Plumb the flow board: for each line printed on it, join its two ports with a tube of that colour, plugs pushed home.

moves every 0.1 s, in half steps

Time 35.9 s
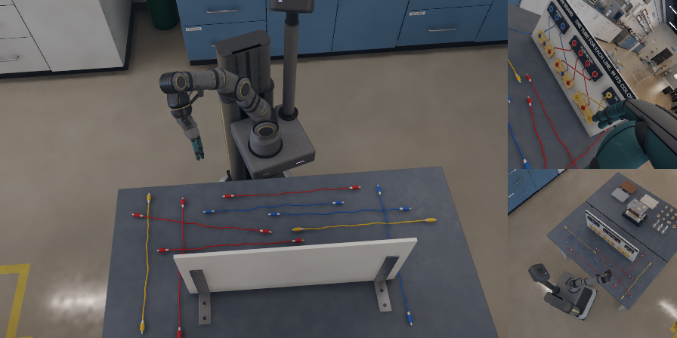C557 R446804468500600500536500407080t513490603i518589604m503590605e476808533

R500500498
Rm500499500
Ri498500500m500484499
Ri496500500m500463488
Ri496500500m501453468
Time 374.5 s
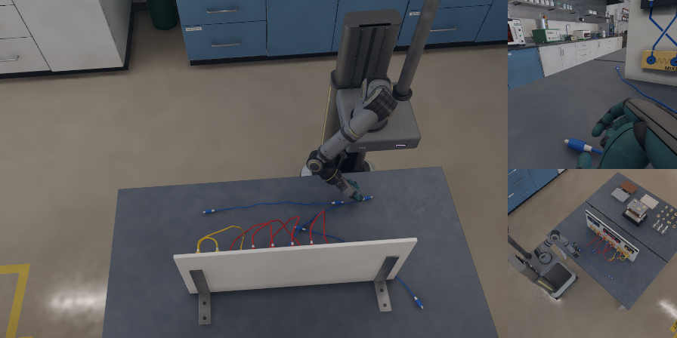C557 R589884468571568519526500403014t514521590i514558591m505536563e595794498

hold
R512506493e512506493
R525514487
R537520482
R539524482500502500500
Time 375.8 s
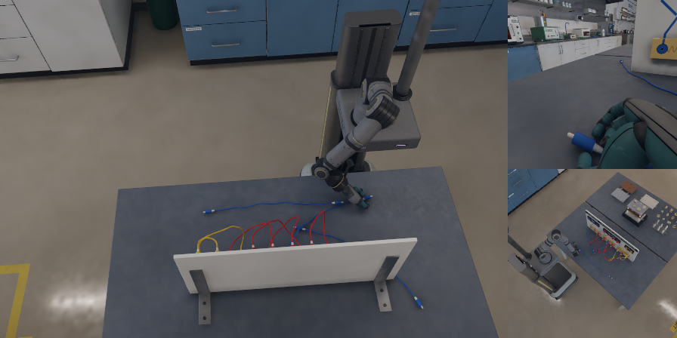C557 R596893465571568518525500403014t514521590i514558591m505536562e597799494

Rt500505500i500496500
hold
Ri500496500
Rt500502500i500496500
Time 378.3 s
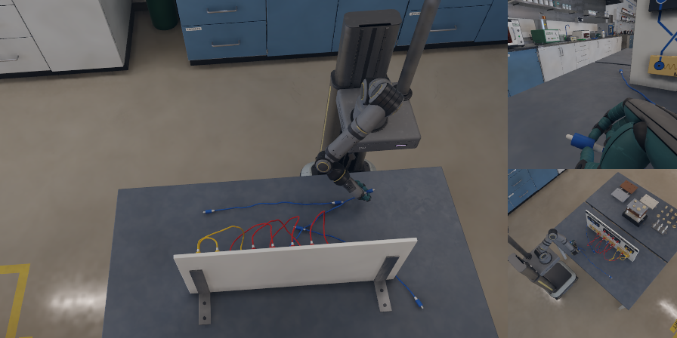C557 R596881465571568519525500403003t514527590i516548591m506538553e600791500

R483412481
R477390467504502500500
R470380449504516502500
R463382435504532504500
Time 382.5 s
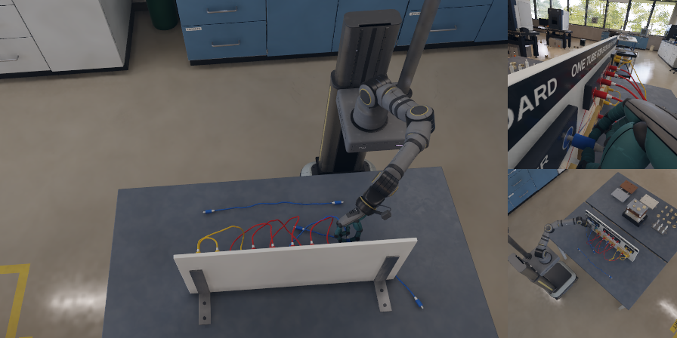C557 R563836396500580440400500500003t513527590i516548591m506538553e630810493

R504502490496508498500t505522486i505479484
R505502488494510498500t506528479i507475477
R507500484492512500500t507529478i507474476
R507500482492512500500
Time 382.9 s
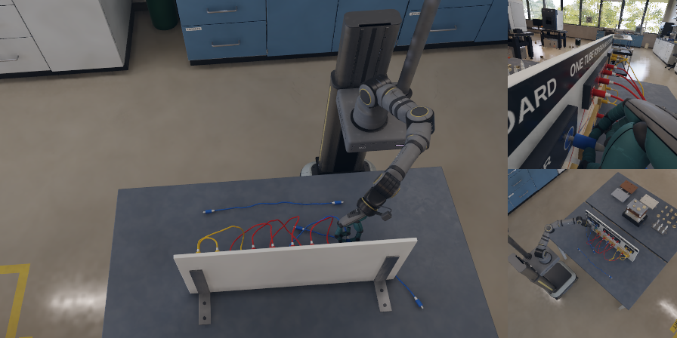C557 R563836395498578438400501505002t512528590i515548591m506538553e630811492

R509498482492512500500
R507500484494508500500
hold
hold
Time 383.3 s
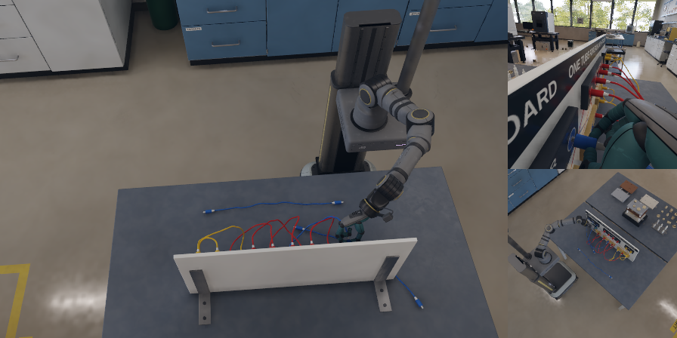C557 R564836395494576435401501510001t511529590i515549592m506538553e631814492

hold
hold
R501498484498502500500
R501498482496504502500
R501498480496508502500
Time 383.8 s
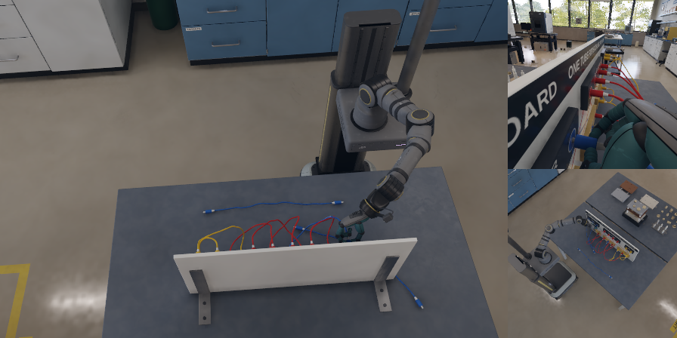C557 R564836394493575435401501512001t511529589i515549592m506538553e631814491

R505500478498508500500
R507500476498506500500t510528478i508472475
R507500478
hold
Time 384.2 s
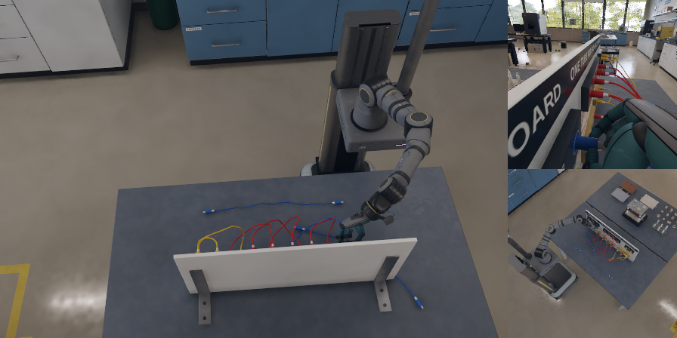C557 R564836393490575434401501516001t509530589i515549592m506538553e630816490

hold
hold
hold
R500498496500486500500e508492506
R496498506500476500500t511527479i508472475
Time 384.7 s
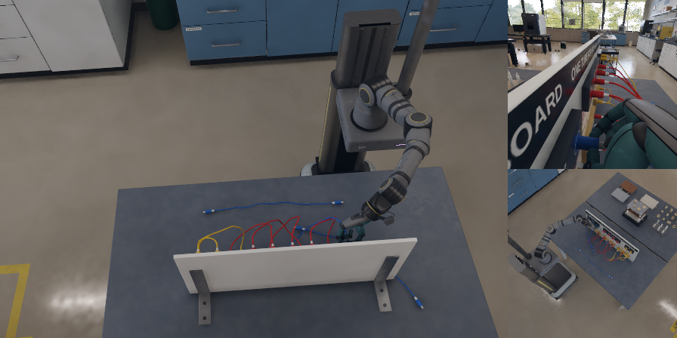C557 R564836393491575434401501515000t508531589i515549592m506538553e630816490

R494498510500476500500t509520486i505478483m500499502
Rt506505496i501494495m500500505
Rt504492500i499508499m500499508
R498498504t504490501i499511500m500499507
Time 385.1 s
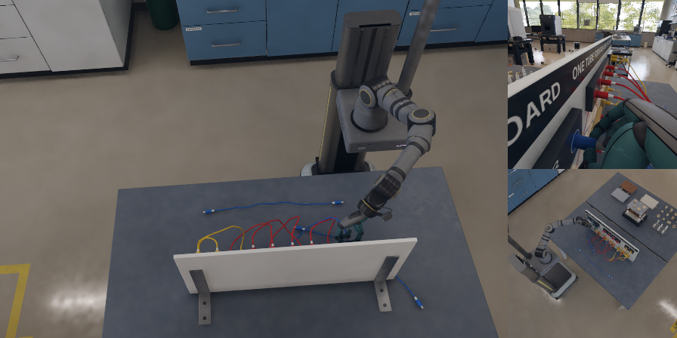C557 R564836394497575433400501505003t512528589i515550591m506537557e632813492

Rt503490501i499511500m500500505
Rt501495501i499505501m499500504
Rt500499500i500501500m499501503
R498498502t499501500i500499500m499501503
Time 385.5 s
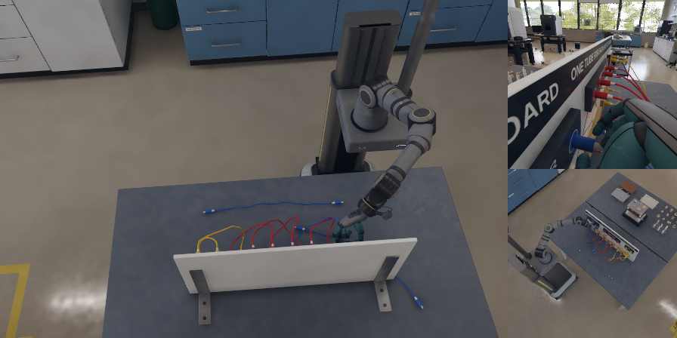C557 R564836394497575433400501505016t515519591i514560591m505536562e632812492

R496488510i500499500m500501503
R495474524
R494450544
R494436556m500500499
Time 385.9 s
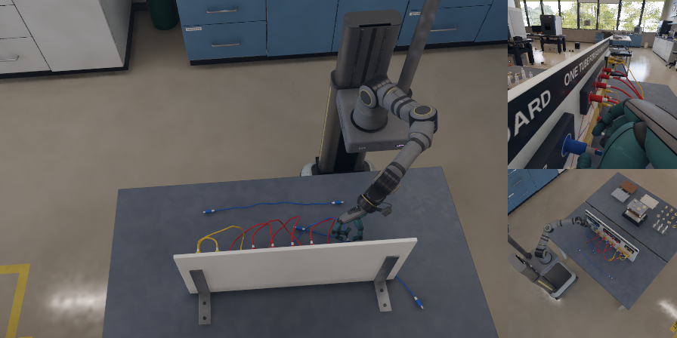C557 R563832397497575433400501505015t514520591i514559591m505537565e633810494

R496446548
Rm500500498
R499488512
hold
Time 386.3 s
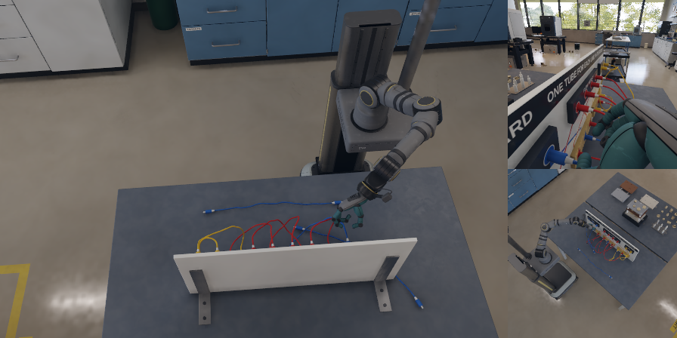C557 R563826403498575433400501505015t514520591i514559591m505537563e636805498

hold
hold
R523500513
R551500526
R584498542
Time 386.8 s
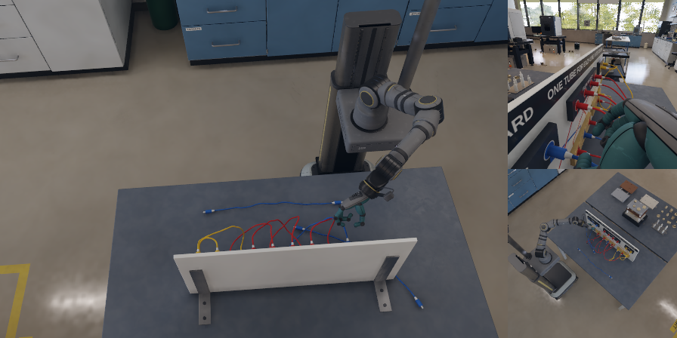C557 R566826405498575433400501505015t514520591i514559591m505537562e638805500

R608498555e587508566
R621498563e593516580
R629498567
R633500568
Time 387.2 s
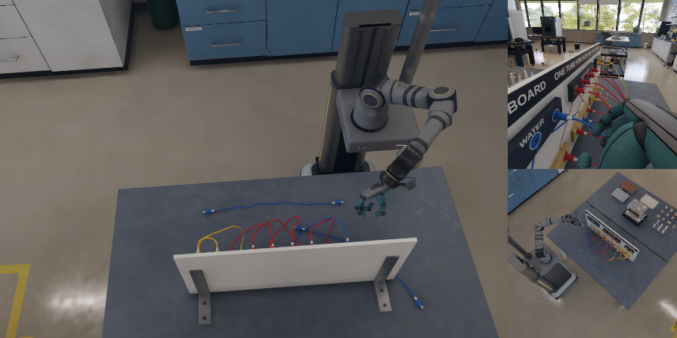C557 R584826414498574433400501505015t514520591i514559591m505537562e652806511

R633500570
R633500570
R631498569
R623498563
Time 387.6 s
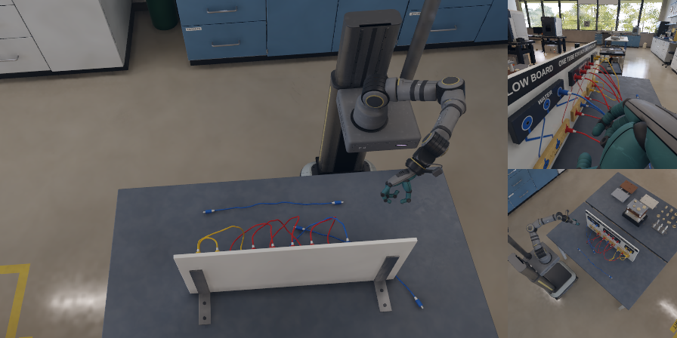C557 R605825425498574433400501505015t514520591i514559591m505537562e663811527

R606498556e535540571
R572500537e522530547
R539500520
hold
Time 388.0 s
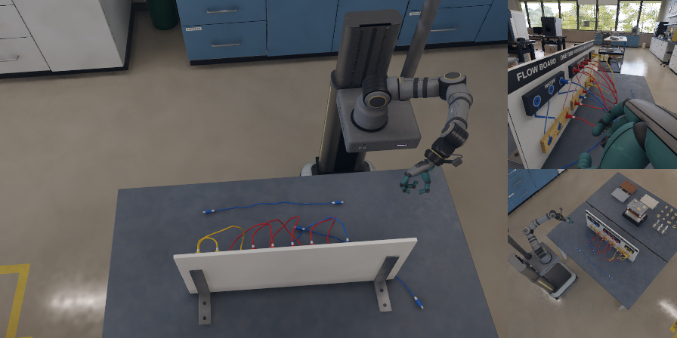C557 R619825432497574433400501505015t514520591i514559591m505537562e668816536

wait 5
R496500498
hold
R496502498
hold
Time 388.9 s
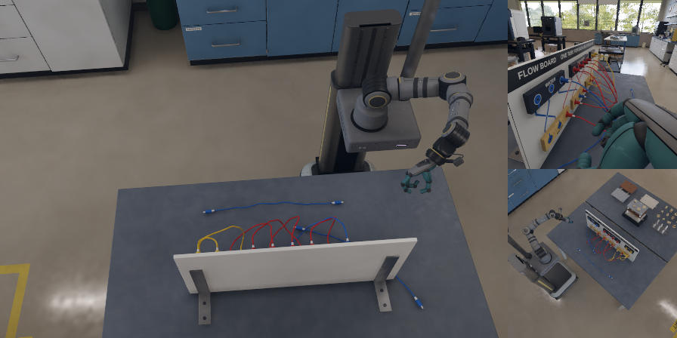C557 R619826432498575433400501505015t514520591i514559591m505537562e668816536

hold
hold
B500499500
B501491500
B502477500
